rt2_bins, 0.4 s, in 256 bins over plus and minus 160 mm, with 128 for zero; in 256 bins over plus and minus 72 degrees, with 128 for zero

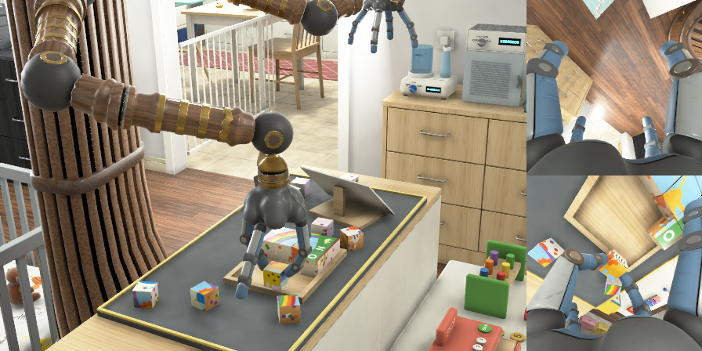R 673 -459 83, 0 0 -100, 99 -11 0, 36, tips 0 -28 179, 137 0 165, 0 27 179, -139 0 163. L 575 755 290, 0 0 -100, 0 -100 0, 195, tips 0 110 179, 110 0 179, 0 -110 179, -110 0 179. Base. Camera 1180 -1656 801, -38 85 -37, 92 39 -4

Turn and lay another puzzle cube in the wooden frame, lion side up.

0 126 145 152 127 119 164 227 128 128 128 126 128 129 128 128 128 132 128 131 128 128 128 128 128 128 0 128 128 128 128 128 128 128 128 128 128 128 128 128 128 128
